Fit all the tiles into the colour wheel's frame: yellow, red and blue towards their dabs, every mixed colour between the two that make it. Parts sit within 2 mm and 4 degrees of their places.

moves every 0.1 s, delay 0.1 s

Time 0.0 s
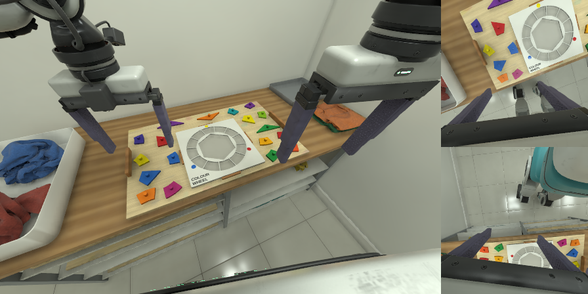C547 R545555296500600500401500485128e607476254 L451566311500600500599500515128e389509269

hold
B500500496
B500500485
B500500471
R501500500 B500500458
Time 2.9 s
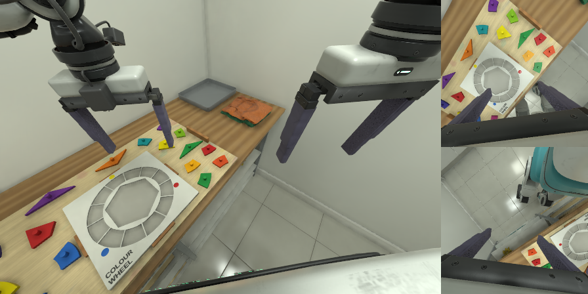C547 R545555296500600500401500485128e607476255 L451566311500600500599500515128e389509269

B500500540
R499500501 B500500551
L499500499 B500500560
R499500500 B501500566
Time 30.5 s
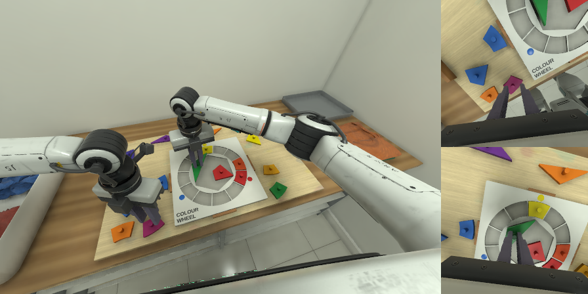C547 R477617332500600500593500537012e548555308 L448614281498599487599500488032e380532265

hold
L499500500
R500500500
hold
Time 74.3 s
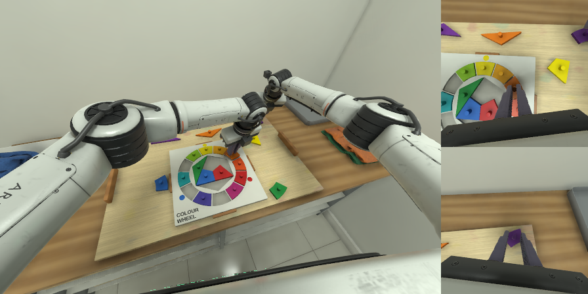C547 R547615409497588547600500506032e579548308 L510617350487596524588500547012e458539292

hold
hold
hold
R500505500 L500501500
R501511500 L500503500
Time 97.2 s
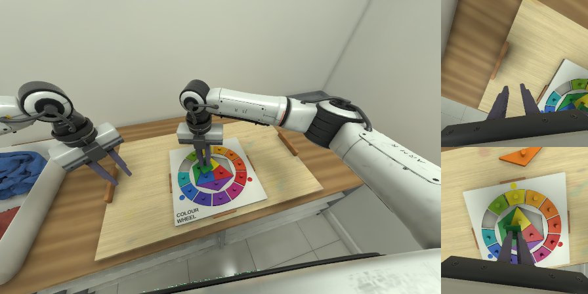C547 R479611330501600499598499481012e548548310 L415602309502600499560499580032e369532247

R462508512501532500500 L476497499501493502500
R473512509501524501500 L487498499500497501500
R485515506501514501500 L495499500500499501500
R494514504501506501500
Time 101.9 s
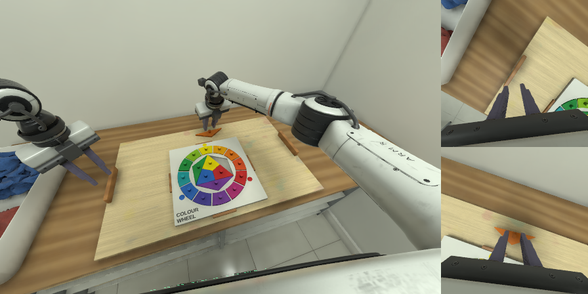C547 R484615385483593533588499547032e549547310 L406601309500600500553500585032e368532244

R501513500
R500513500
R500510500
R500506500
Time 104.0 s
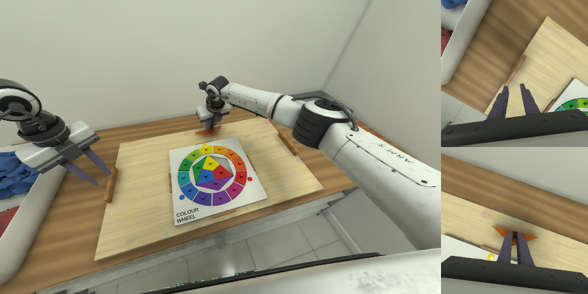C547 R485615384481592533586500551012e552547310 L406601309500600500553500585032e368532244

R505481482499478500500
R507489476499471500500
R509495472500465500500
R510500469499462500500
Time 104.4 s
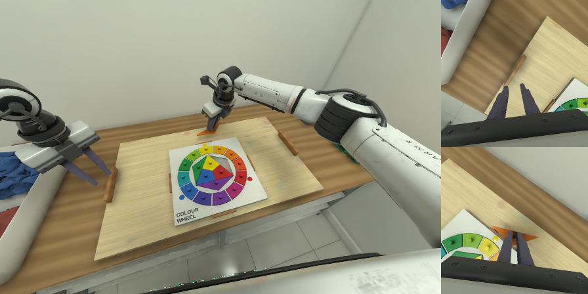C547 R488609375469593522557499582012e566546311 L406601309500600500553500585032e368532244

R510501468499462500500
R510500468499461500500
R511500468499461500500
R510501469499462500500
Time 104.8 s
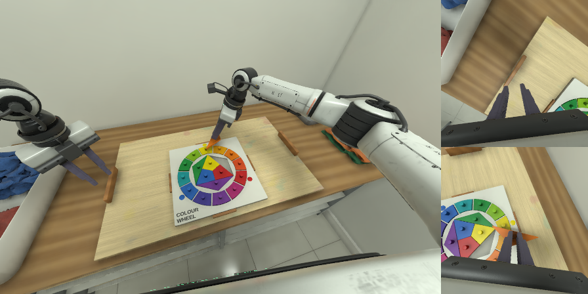C547 R493609360462593501502500600012e574548309 L406601309500600500553500585032e368532244

R510501469500462500500
R510500469500461500500
R511501469500461499500
R510504472500465499500
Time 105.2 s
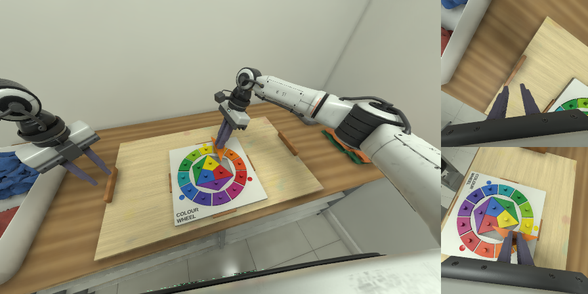C547 R497609347469593480446500584012e574548309 L406601309500600500553500585032e368532244

R508508477500471500500
R505512483499479500500
R503515490499488500500
R502514496500495500500
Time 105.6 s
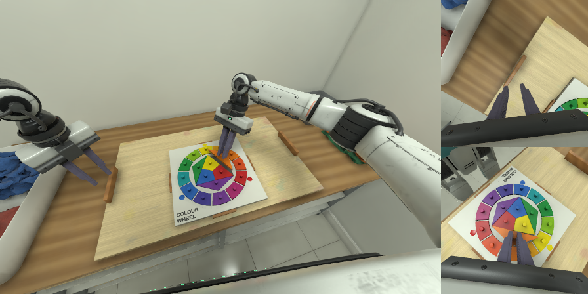C547 R500614339477593470422500562012e572551309 L406601309500600500553500585032e368532244

R501510499
R500505500
hold
hold
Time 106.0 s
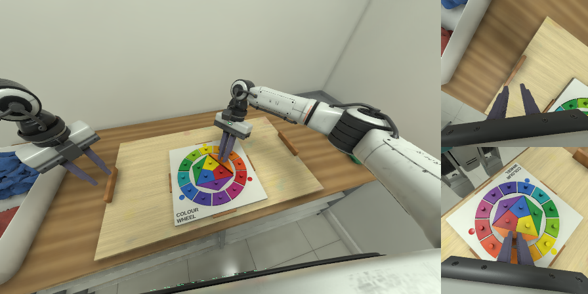C547 R500617339477593470421500561012e572552309 L406601309500600500553500585032e368532244

hold
R500501500
R500503500
R500505500
R500506500
R500505500
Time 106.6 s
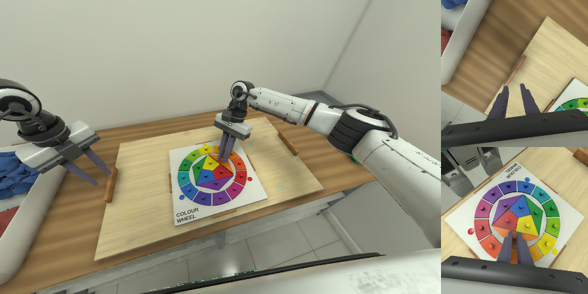C547 R500618339477593470421500561012e572552309 L406601309500600500553500585032e368532244

R500504500
hold
hold
R500501500500499500520
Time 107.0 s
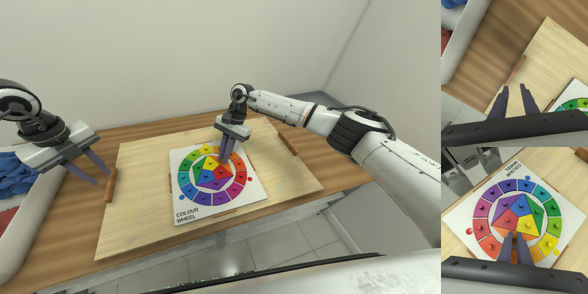C547 R500620339477593470421500561012e572553309 L406601309500600500553500585032e368532244

hold
hold
hold
R500499500
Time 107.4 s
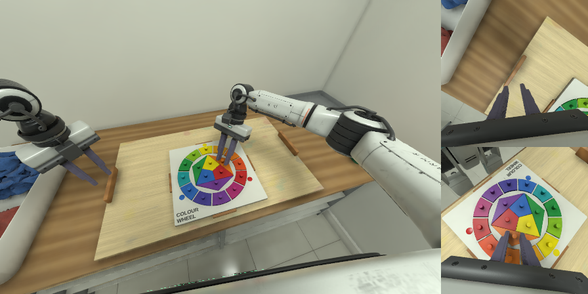C547 R500620339477593470420500561032e571553309 L406601309500600500553500585032e368532244

R500496500
R501491501
R506485502501500499500
R514481504502500498500
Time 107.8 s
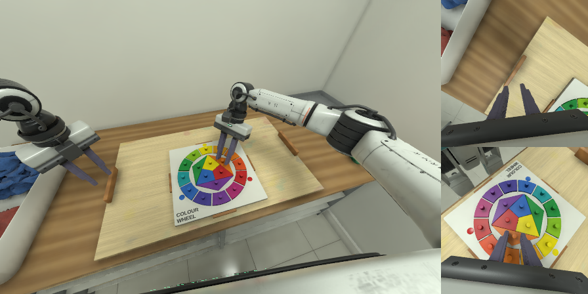C547 R500618339477593470420500561032e572552309 L406601309500600500553500585032e368532244

R528480507505500496500
R542481510507500495500
R552484512508500494500
R558487514509500493500
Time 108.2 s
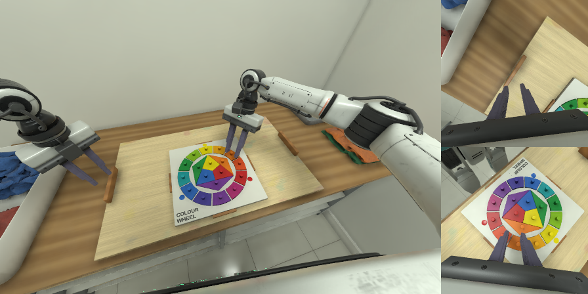C547 R515609343483596479421499561032e585545307 L406601309500600500553500585032e368532244

R560488515509500492500
R560488515509500492500
R555489514508500493500
R546491512507500494500
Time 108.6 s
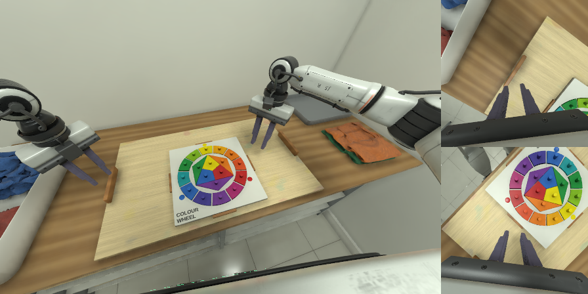C547 R541603350494600493421499561032e600540300 L406601309500600500553500585032e368532244

R532494508505500495500
R519496505503500497500
R509498502
R502499500500500499500
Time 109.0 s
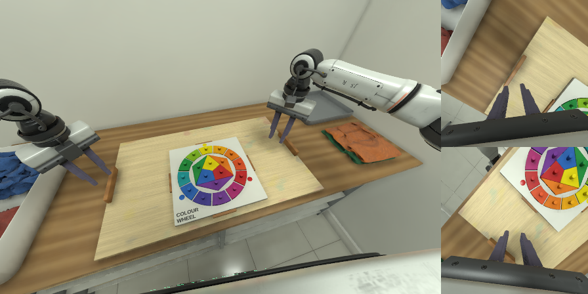C547 R554601353499600500421500561032e605539297 L406601309500600500553500585032e368532244

R500500500
hold
hold
hold
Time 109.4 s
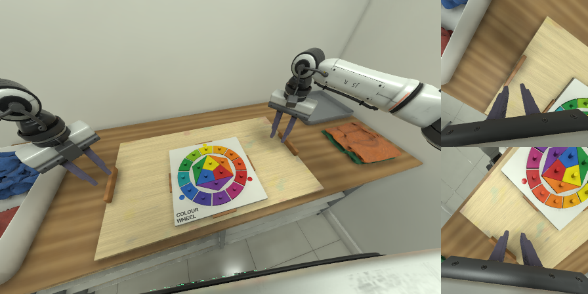C547 R554601353500600500421500561032e605539297 L406601309500600500553500585032e368532244

hold
hold
hold
hold
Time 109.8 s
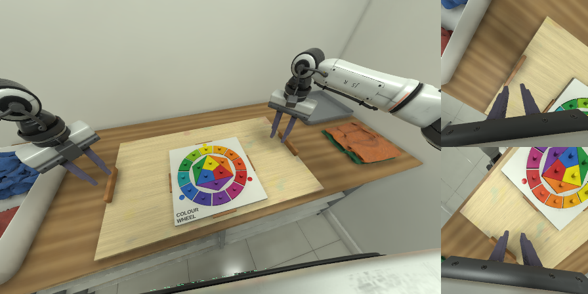C547 R554601353500600500421500561032e605539297 L406601309500600500553500585032e368532244

hold
hold
hold
hold
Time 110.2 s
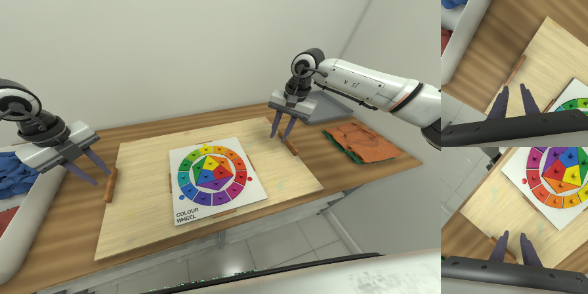C547 R554601353500600500421500561032e605539297 L406601309500600500553500585032e368532244

done
